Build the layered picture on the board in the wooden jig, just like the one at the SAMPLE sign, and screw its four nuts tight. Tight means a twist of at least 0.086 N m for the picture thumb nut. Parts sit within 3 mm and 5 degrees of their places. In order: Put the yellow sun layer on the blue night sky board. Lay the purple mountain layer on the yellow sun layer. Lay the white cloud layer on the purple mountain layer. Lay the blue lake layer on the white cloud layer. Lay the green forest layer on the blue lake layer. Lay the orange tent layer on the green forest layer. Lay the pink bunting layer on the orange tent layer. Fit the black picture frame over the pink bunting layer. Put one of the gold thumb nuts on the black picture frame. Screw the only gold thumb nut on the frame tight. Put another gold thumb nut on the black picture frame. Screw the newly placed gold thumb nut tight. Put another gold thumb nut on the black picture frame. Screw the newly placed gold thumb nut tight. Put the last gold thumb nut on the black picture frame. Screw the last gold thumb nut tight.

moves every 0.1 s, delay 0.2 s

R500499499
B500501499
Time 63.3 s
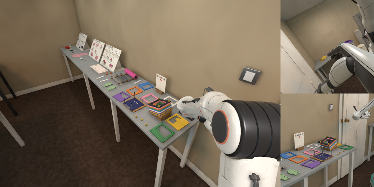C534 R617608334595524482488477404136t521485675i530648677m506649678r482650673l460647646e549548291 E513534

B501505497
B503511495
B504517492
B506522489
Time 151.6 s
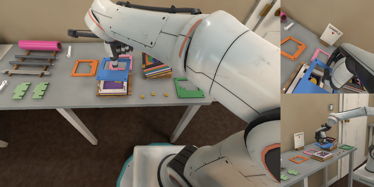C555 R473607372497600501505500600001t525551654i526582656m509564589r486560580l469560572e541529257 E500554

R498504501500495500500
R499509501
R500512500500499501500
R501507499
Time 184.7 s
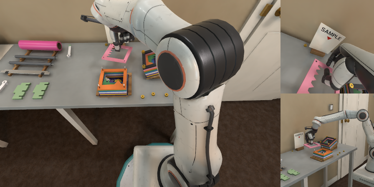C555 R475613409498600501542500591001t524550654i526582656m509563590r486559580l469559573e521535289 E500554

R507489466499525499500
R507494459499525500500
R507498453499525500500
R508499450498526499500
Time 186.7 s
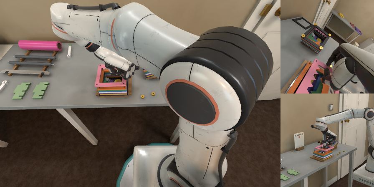C555 R482613356500600503600500502001t524550654i526582656m509564589r485561580l469559572e521532278 E500554

R500503504
R501502501
hold
hold
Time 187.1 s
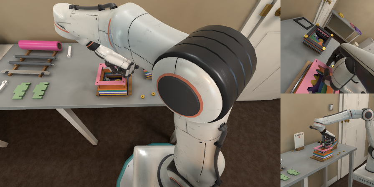C555 R482615359501600502600499501001t524550654i526582656m509564589r485561580l469559572e520533280 E500554

hold
R501500499
R501502499500501499500
R500503499
R500505499
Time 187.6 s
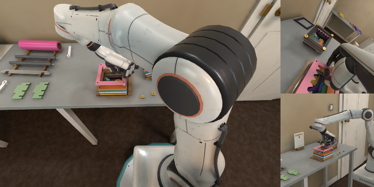C555 R482616359501600503600499501001t524550654i526582656m509564589r485561580l469559572e520533280 E500554

R501506500
R501506500
R501503499
hold
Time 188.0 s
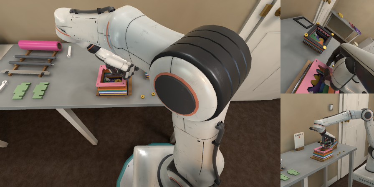C555 R482619359502600502600498500001t524550654i526582656m509564589r485561580l469559572e519533281 E500554

hold
hold
R501503500
R501507500500499501500
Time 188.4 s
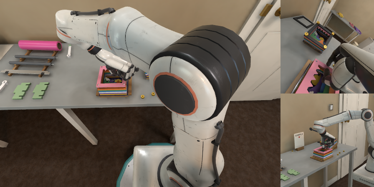C555 R482619359502600503600498500001t524550654i526582656m509564589r485561580l469559572e519533280 E500554

R501508500
R501505500t501508496i501492496
R501503500t500503499i500497499
Rt500499500i500501500
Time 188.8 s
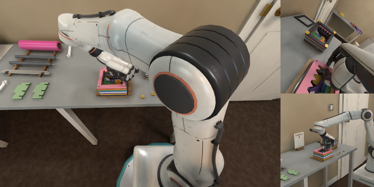C555 R482622359501600502600499501001t524550654i526582656m509564589r485561580l469559572e519534281 E500554

Rt500498500
Rt500498500i500502500
Rt500498500i500502500
Rt500498500
hold
Ri499501500m500498507r500499502l501498505
Rm500499508r501497509l500498504
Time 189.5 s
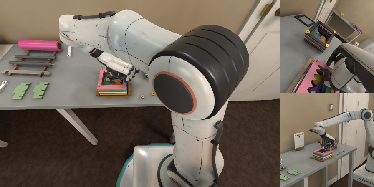C555 R482622359501600502600499501007t524547654i526585656m509564589r485561580l469559572e519534281 E500554

Ri500501500m499500508r501498506l500498508
Rm500500504l500499506
Rm500500503r499500503l500500504
R501498499t500498500i499502500m500500503l501500502
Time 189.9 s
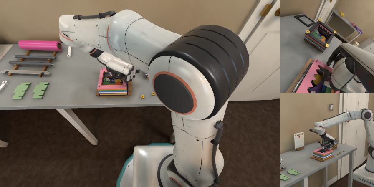C555 R482622359501600502600499501007t524546654i525587656m509563598r487558587l469556581e519534281 E500554

R501490499m500500503r500500503l501500502
R502481500t500499500i500501500m500500503r500500503
R509471504502500500500m500500503r500500503l501499502
R518467509505500499500m499500503
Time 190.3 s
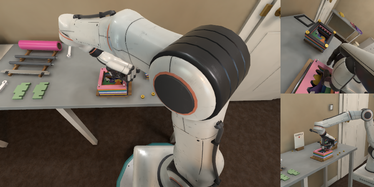C555 R482618359501600503600499501009t524545654i525589657m509562602r486558591l469556583e520533280 E500554

R530475516508500499500r500499502
R541486522510500499500m500500502
R546491524512500498500
R546491524513500498500m500500501
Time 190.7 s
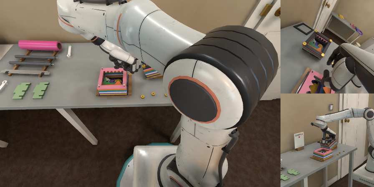C555 R494608367501599513600498501009t524545654i525589657m509562605r486557593l470555585e527531275 E500554

R545491523513500498500
R546492524513500498500
R546492524513500498500
R546492524513500498500
